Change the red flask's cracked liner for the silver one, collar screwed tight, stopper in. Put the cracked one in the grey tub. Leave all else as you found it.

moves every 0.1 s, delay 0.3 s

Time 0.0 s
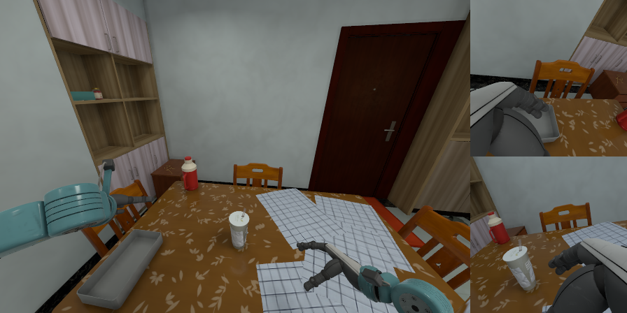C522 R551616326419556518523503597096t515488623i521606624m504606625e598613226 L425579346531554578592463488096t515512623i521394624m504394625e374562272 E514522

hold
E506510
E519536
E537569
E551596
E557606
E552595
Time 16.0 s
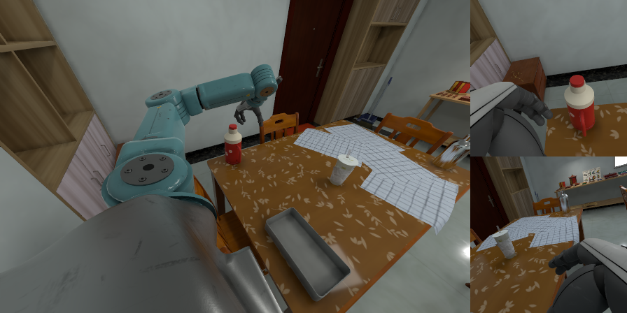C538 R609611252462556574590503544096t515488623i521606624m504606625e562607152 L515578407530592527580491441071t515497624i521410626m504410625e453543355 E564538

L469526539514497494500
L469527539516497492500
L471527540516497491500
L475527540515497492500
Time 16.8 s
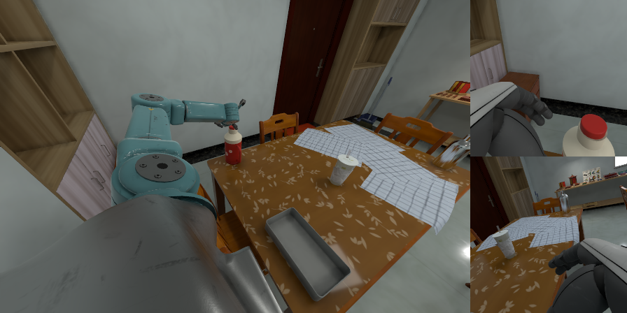C538 R609611252462556574590503544096t515488623i521606624m504606625e562607152 L490600442536572559586499448071t515497624i521410626m504410625e446545353 E564538

L502503503
hold
hold
hold
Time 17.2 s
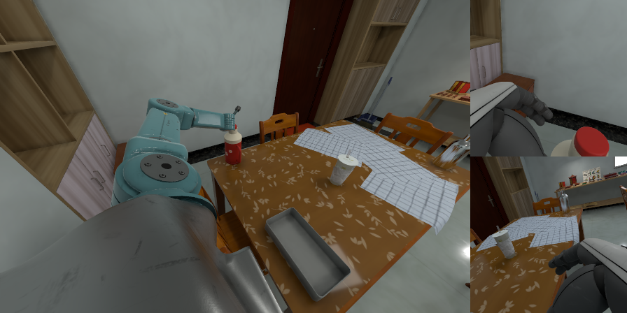C538 R609611252462556574590503544096t515488623i521606624m504606625e562607152 L489605450537566565587500451071t515497624i521410626m504410625e451549354 E564538

hold
L504505506
L507509512
L510513517
L511515519
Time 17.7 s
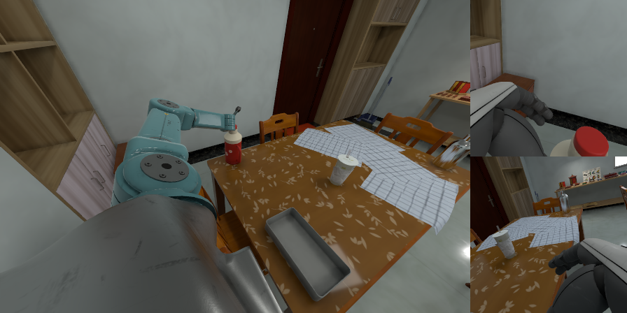C538 R609611252462556574590503544096t515488623i521606624m504606625e562607152 L489605451537566565587500451071t515497624i521410626m504410625e453549355 E564538

L512515520
L512515519
L510512517
L507509513
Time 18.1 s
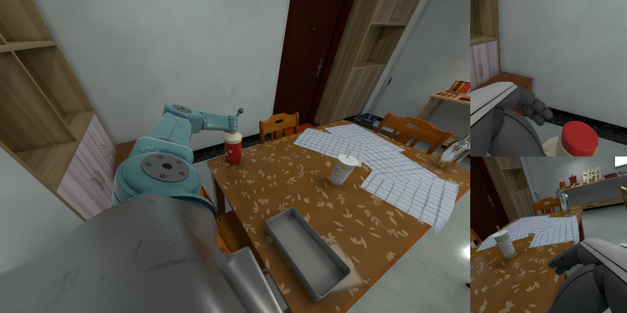C538 R609611252462556574590503544096t515488623i521606624m504606625e562607152 L494611458537566565587500450071t515497624i521410626m504410625e465556356 E564538

L504505507
L501502502
hold
Lt500497500i500501500m500503500
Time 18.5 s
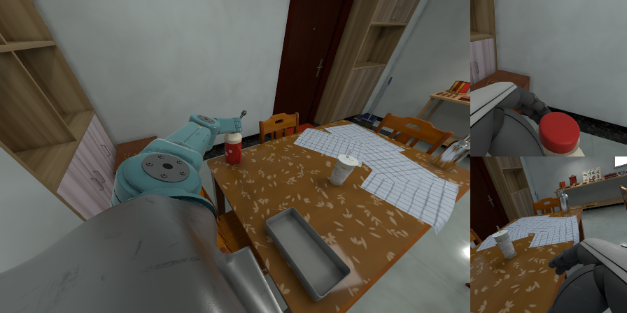C538 R609611252462556574590503544096t515488623i521606624m504606625e562607152 L498616464537566565587500450071t515497624i521410626m504410625e479563356 E564538

Lt500495500i500503500m500505500
Lm500505500
Lt500495500i500503500m500505500
Lt500496500i500503500m500505500
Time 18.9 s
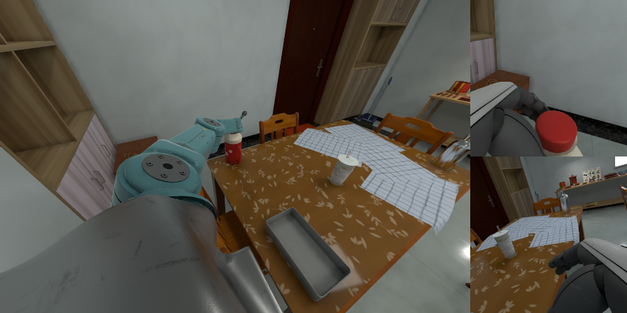C538 R609611252462556574590503544096t515488623i521606624m504606625e562607152 L498616464537566565587500451068t515494624i521411626m504412625e479563356 E564538

Lt500496500m500505500
Lt500496500i500503500m500505500
Lt500496500i500503500m500505500
Lt500496500i500504500m500500499
